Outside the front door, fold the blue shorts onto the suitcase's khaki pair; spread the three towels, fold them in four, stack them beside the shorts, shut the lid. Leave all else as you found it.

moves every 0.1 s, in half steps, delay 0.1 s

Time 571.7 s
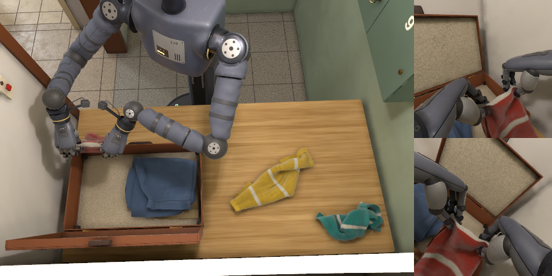C570 R378789343505600492514491401003t512534624i521551626m505554627r487547621l472587610e361781441 L399789344442582503519510598003t515466625i522450626m504447628r488457620l472451609e506765338

R501522462 L503522463500498500500e515496496
R501524462500498500500 L503524463e514500497
R500524464 L503526463e514502497
R500526464 L503526463
R499528466502500501500 L502528465503500499500
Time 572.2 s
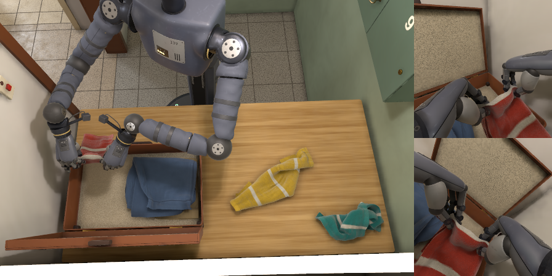C570 R378796333505599491515491402003t512534624i522551626m505554627r487547621l472587610e365782434 L399796333442582503518510598003t515466625i522450626m504447628r488457620l472451609e510765338

R501528467 L502530468
R501530469502500501500 L503532471503500499500
R501534474 L502536472503500499500
R500536476502500501500 L502538472503500499500
R500536478504500501500 L501538477503500499500e503504502
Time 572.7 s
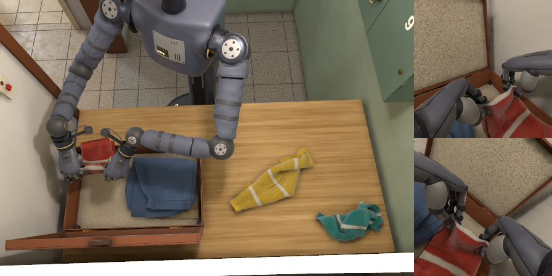C570 R378804325505600493515493401003t512534624i521551626m505553627r487547621l472587610e368782427 L399804325443582505519507598003t515466625i522450626m504447628r488457620l472451609e512767338

R500530483 L502530482
R499520487 L502520487
R499510494 L502512494
hold
hold
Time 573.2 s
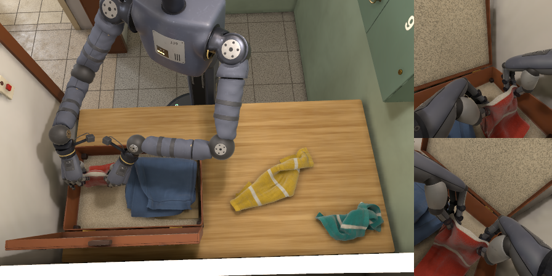C570 R378810321504600495515495401003t512533624i521551626m505553627r487547621l472587610e371783424 L400811322443582506519506598003t515466625i522450626m504447628r488457620l472451609e513768339

hold
hold
R499504497502500501500 L502504497503500499500
R500510493 L501510491
R500516486 L503516485
R500520483503500499500 L502520482
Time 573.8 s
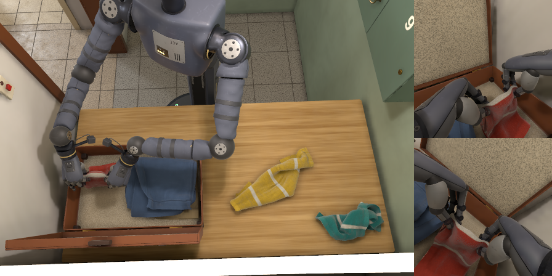C570 R378812320504600496515495401003t512533624i521550626m505553627r487547621l472587610e372783423 L400812320443582507519505598003t515466625i522450626m504447628r488457620l472451609e513768339

R499524480 L502524479503500499500
R499524480 L502524479
R501524481502500501500 L502524479
R501522481 L501524481501500498500
R499522480502500501500 L502524482
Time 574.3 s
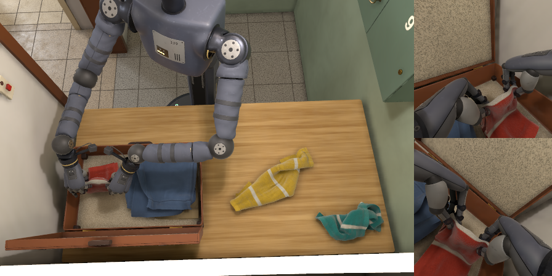C570 R378819315504600498514497401003t512533624i521550626m505553627r487547621l472587610e375782418 L400819315443582508519503598003t515466625i522450626m504447628r488457620l472451609e512770340

R499524480502500501500 L502524482503500499500e496498499
R500524483503500499500 L502526479
R500524483503500499500 L502524479503498499500
R500524483503500502500 L501526484
R501524481503500502500 L502526482503500499500
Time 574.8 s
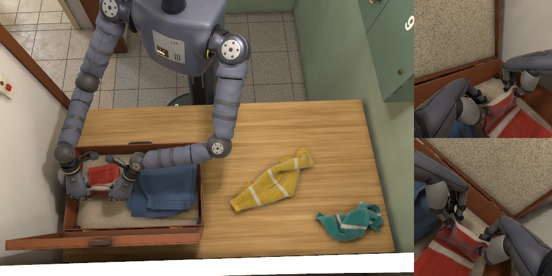C570 R378825310504600500514499401003t512533624i521550626m505553627r487547621l472587610e378781413 L400825310443582510518501598003t515466625i522450626m504447628r488457620l472451609e510770341

R501524481 L502526482504500498500
R501524481503500499500 L501526481504500498500
R498524482504500501500 L501524481503500499500
R500524483 L501524481503500499500
R500524483503500502500 L502526482504500501500
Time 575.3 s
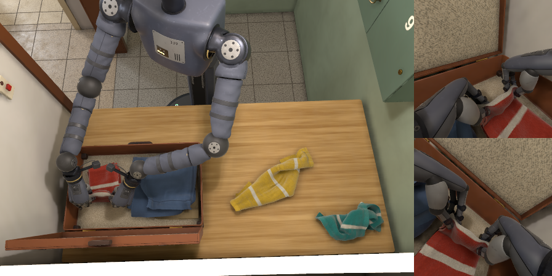C570 R378832305503600503514503401003t512533624i521550626m505553627r487547621l472587610e382778406 L400832305444582512518498598003t515466625i522450626m504447628r488457620l472451609e507771342

R500526483504500501500 L503526481504500501500
R499524480504500501500 L501524481504500498500
R499522480504500501500 L502524479504500498500
R500518483 L501520484e481492499
R500514490502500501500 L501514488503500499500
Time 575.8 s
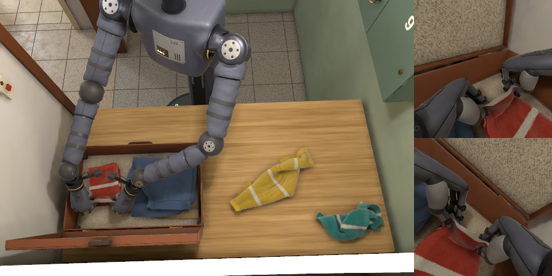C570 R379839300503600507514506401003t512533624i521550626m505553627r487547621l472587610e388771396 L400839300444582515518494598003t515466625i522450626m504447628r488457620l472451609e503771343

R499508497 L502508494
hold
hold
hold
hold
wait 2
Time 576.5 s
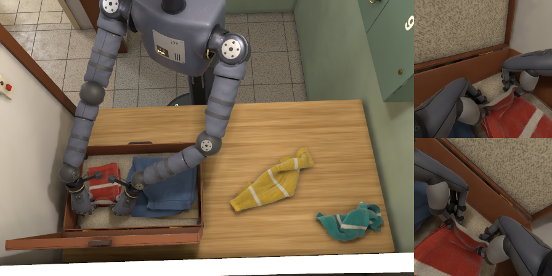C570 R379840299503600507514507401003t512533624i521550626m505553627r487547621l472587610e391767392 L400840299444581516518493598003t515466625i522450626m504447628r488457620l472451609e501770343

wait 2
Re491490496
Re486486495
R497502501e486486495
Re487490498
hold
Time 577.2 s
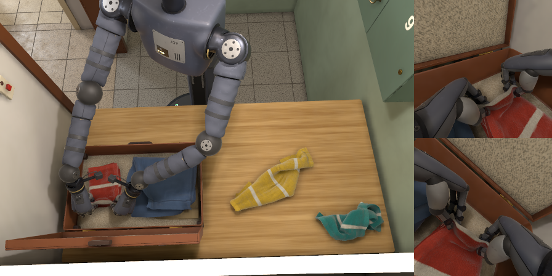C570 R379840299502600507514507401003t512533624i521550626m505553627r487547621l472587610e389765391 L400840299444581516518493598003t515466625i522450626m504447628r488457620l472451609e501770343

Re489490498
hold
Re489488495
hold
Re492488494
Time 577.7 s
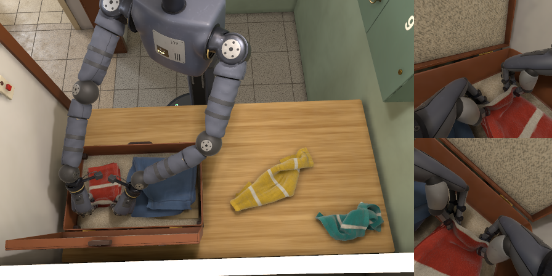C570 R379840298502600507514507401003t512533624i522550626m505553627r487547621l472587610e386762391 L400840299444581516518493598003t515466625i522450626m504447628r488457620l472451609e501770343

hold
Re493484496
hold
Re496486495
hold
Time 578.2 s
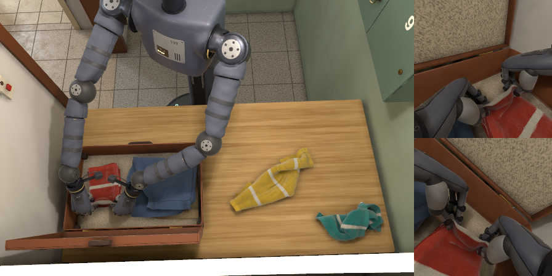C570 R379840298502600507514506401003t512533624i521550626m505553627r487547621l472587610e385758390 L400840299444581516518493598003t515466625i522450626m504447628r488457620l472451609e501770343

Re501486491
hold
Re501488491
hold
Rt509545476e503490492 Lt507454474
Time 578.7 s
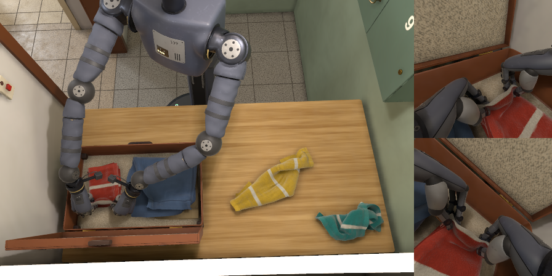C570 R379840298502600507514506401003t512533624i522550626m505553627r487547621l472587610e385755388 L400840299444581516518493598003t515466625i522450626m504447628r488457620l472451609e501770343

R501504503t508540480i497477488m500487492r500503501 L501500498t506458478i497523488m501514491r500499500l499498500
R500500500t505521491i499496497m499499496r498512502l500494501 L502500497t503478492i499503498m500501496r499488502l498491501
R500502500t503499499i500512500m500511499r499516501l501488500 L502500494t500501499i499488500m499489498r498476503l499483501
R501502498t503492500i500517500m501513499r500518500l502486500 L500498493t499509500i499483500m497487499r500482501l500483500
R501500498t503489501i499516498m501513499r501511499l502489499 L499496494t499512500i499485498m498488498r501488499
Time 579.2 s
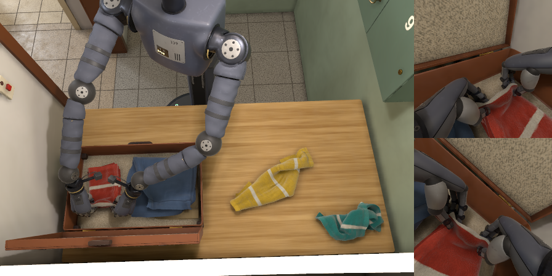C570 R378839298502600507514506401010t513534623i522559626m504560626r486559622l472578612e386754387 L400840298444582516518493598010t516466624i521441626m504440626r487441622l471439610e501770343

R502498497t502489501i499511498r500507499l499499499 L498494496t499511500i500488498m499492499r501493499l501493499
R502500497t500496500i500503499m500503500r500503500l499499499 L499496497t499508499i500497499m500497499r500495500
R504500498t499500500i500498501m500499501 L499496497t500505500i500501501m501501500r499497501
R504498498t500510499i500499501m500499500r501499500l501496499 L499496494t500500501i500503501
R501496498t501521495i500494499m500496499 L499496494t500497500m500501500
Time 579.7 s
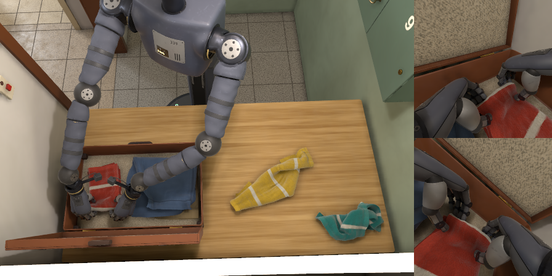C570 R379839297503600507514507401030t515524624i521570625m504569625r487569622l472571609e391756386 L400839297444582516518493598033t515479624i521430625m504431625r488431622l472430609e501769343

R501498498t503530490i500488496m500493497r500497500 L499496497t500496500
Rt502518494i500491498m500495499r500497500l500498500 Lt500497500i500502500m500501500r500504500l500503500
Rt500504499i500497500r500497500l500497500 Lt501491499i500505499m500502500r500506500l500505500
Rt500499501i500499501m500499501 Lt501485497i500509498m500504499r500506500l500505500
Rt500497501i500499500r500498500l500497500 Li500508498m500505499r500504500l501504500
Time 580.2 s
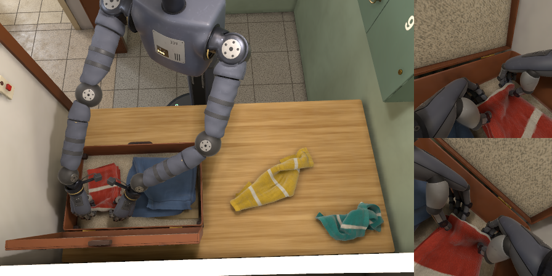C570 R379839296502600507514507401009t516541621i521565624m504565624r488565622l473567609e392756386 L400839296444582516518493598023t515472624i521434625m504433625r487435622l472433609e501769342

Rt499497501i500499500r500498500 Lt500494498i500504499r500504500l501504500
Rt499497501i499500500r500498500l500498500 Lt500501500i500501500m500502500l500504500
Rt499497501i500501500 Lt500504501i500500501r500503500
Rt499497501 Lt500504502i500499501
Rt500497501i500501500 Ll500501500
Lt499502501m500500501r500502500l500501500
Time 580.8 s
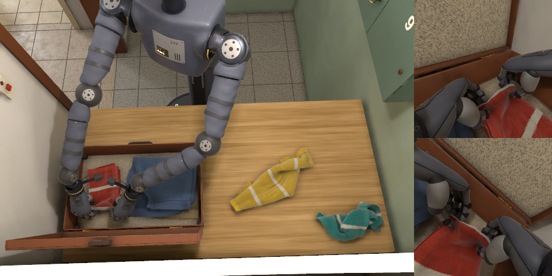C570 R379839296502600507514507401016t515535623i521567625m504565625r488562621l472564609e392756386 L400839296444582516518493598015t516468624i521438625m504437624r487441622l472439609e501769342

L500500500l500502500
R500498500t500498500m500501500 Lm500501500
R500496500i500501500 L500496500t500501500m500501500
R499492497 L500492500r500501500
R498488496 L500486500
R499482497 L500482500498500499500
R498476499497500501500e450472510 L501478498497500501500
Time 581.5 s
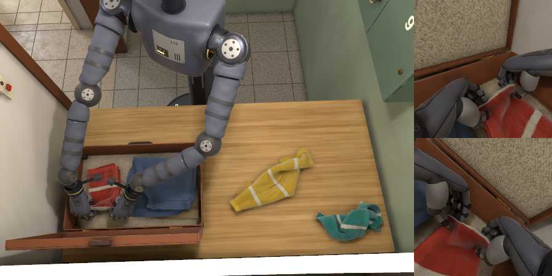C570 R379837296503600507514507401020t515532624i521568625m504566625r488562621l472564609e391755385 L400837296444582516518493598016t515469624i521438625m504438625r487443622l472441609e501768342

R497476501e452474514 L501476498497500501500t500501500
R500474500496500499500e459474511 L500476500497500501500
R501474503496498499500e462468510 L498474503496500502500t500502500i500497500m500497500r500495500l500496500
R501472503494500498500t500494501m500502501r500505500l500506500 L501472503494500501500t500505500i500494500m500494500r500488500l500489500
R499474504t500493501r500507500l500507500 L501472503494500501500r500491499
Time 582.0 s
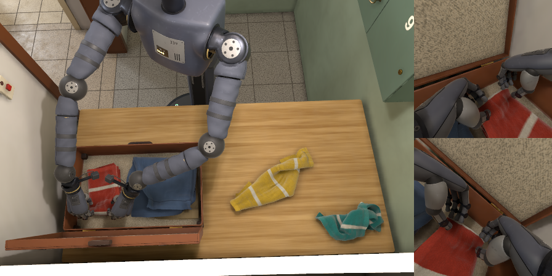C570 R378831296502600504515504401020t515532624i521568625m504566625r488562621l472564609e380747388 L400831296444582514518496598018t515470624i521437625m504437625r487442622l472440609e504767340

R499478504497500498500m500502500 L501476503494500501500r500493500
R499482504497500498500 L501484503
L502492501l500499500
R502496501 L500496500
hold
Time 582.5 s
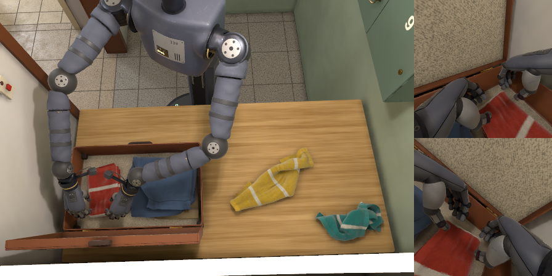C570 R378825296504600501514500401027t515525624i521568625m504568625r488569622l472570609e374742390 L400826297444582511518500598027t515475624i521432625m504432625r487432622l472430609e507766339

hold
hold
R500500500
Re496516507
Re492526516
R499502502499500502500e491528513
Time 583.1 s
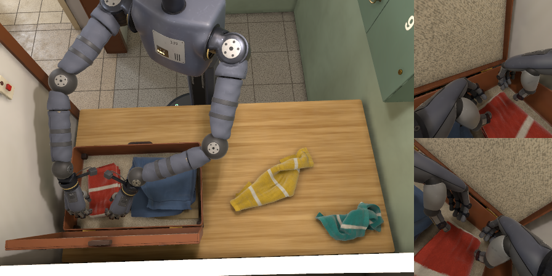C570 R379825296504600501514500401028t515525624i521568625m504568625r488569622l472571609e374743391 L400826297444582511518500598028t515475624i521432625m504432625r487432622l472429609e507766339

R500500500e495528511
Re498530513
Re500532510
Re503530509
Re504530508
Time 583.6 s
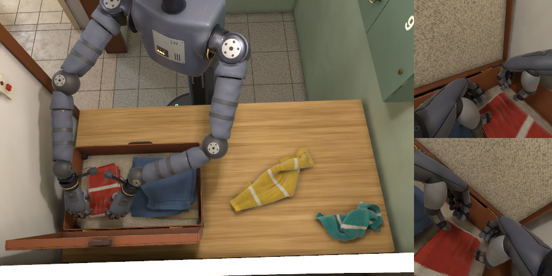C570 R379825296503600501514500401028t515525624i521568625m504568625r488569622l472571609e372751394 L400825297444582511518500598028t515475624i521432625m504432625r487432622l472429609e507766339

Re507530507
Re510532507
Re513532506
R500500500e514530505
Re517530504
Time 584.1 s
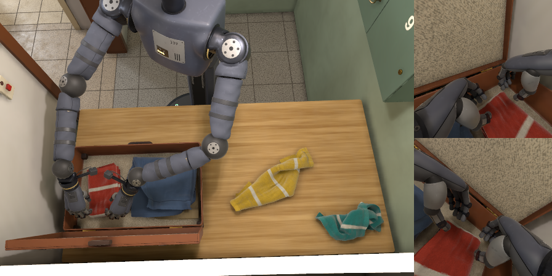C570 R379826296503600500514500401028t515525624i521568625m504568625r488569622l472571609e375759397 L400825297444582511518500598028t515475624i521432625m504432625r487432622l472429609e507766339

Re519530503
Re523528501
Re524526500
Re527524499
Re528522497
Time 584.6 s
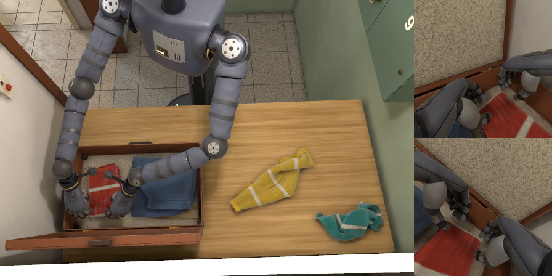C570 R379826296503600500514500401028t515525624i521568625m504568625r488569622l472571609e380767397 L400825297444582511518500598028t515475624i521432625m504432625r487432622l472429609e507766339

Re529520496
Re531518494
Re525514495
hold
hold
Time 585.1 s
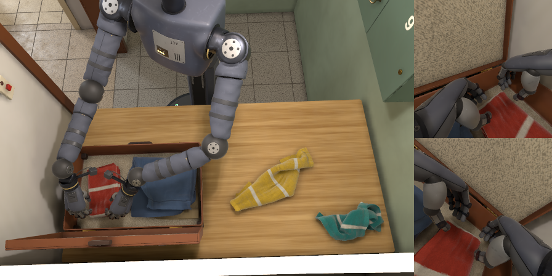C570 R379826296504600500514500401028t515525624i521568625m504568625r488569622l472571609e388772397 L400826297444582511518500598028t515475624i521432625m504432625r487432622l472429609e507766339

hold
R500486507498502499500t500494500i500506500m500506500r500506500l500506500 L506488502497504498500t500506500i500494500m500494500r500494500l500494500
R502470516496504499500t500492500i500508500m500508500r500508500l500508500 L514474507494508494500
R504452527493508500500l500507500 L524460511494510491500e532470478
R505440532493510500500 L530450513492512490500m500498500e537462474
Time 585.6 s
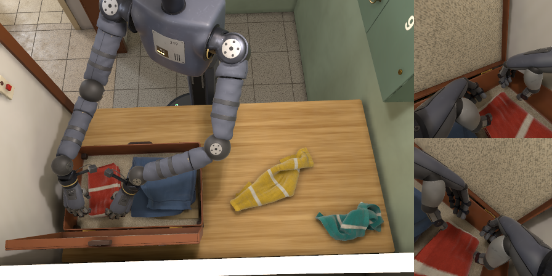C570 R379821298503600498512498401039t515520624i521574625m504574625r488575622l472577609e387774400 L402822298446584511522502598038t515479624i521427625m504427625r487426622l472424609e509764338

R504436537491510499500e469524546 L532446514491514489500e538458475
R503438538491510499500e466516547 L533450515491516489500
R503448543494512498500e474518545 L537456513489516488500t500500501
R501456549495514497500 L542464514489516488500
R497466558495514497500 L547472512489516488500
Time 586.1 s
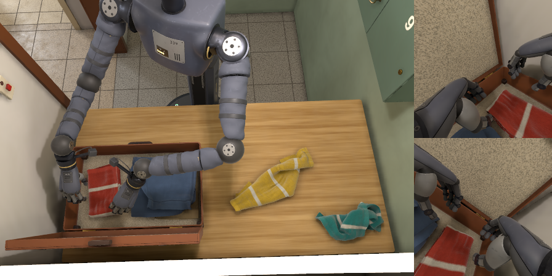C570 R380806309503599490501490400043t515518624i521576625m504576625r488577622l472579609e379781412 L412809301457590509535508593040t515481624i521426625m504426625r487426622l472424609e519754332

R492472565497516498500 L552478513489516488500
R493478568499516497500 L553482514489516488500
R492480569499516497500 L554484513488518489500
R492482569499518497500 L556486514486518488500
R492480569499518497500 L557486512487516487500
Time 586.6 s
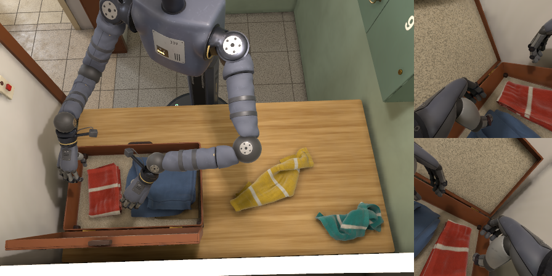C570 R378799326504599486486487402043t515518624i521576625m504576625r488577622l472579609e376788427 L427804304468595504550514585040t515480625i521426625m504426625r487426622l472424609e533747330

R494480570498516496500 L556486514489516488500e545468501
R492482569498516496500 L556486514488516489500
R491482571499518497500 L556486514486516488500
R491482567499516497500 L554486513487516487500
R493486553499514497500 L544490510491514489500
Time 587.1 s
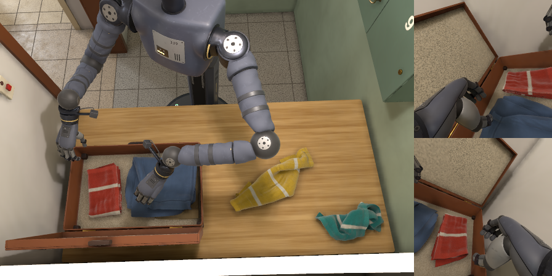C570 R376793345504599484469486406043t515518624i521576625m504576625r488577622l472579609e374792442 L443800308479598495564517575040t515480625i521426625m504426625r487426622l472424609e546740331

R496490538501510498500 L530492506494510494500
R498494521 L515496503
R498498506 L504500501
hold
L500500500498500499500
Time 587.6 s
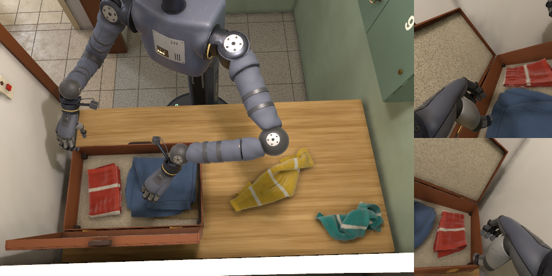C570 R375791352504599483464486408043t515518624i521576625m504576625r488577622l472579609e374793449 L448799309482598493569517570040t515480625i521426625m504426625r487426622l472424609e553737333

hold
L500500500500500500500
L500500500
B500500504
B501500512
B501500522
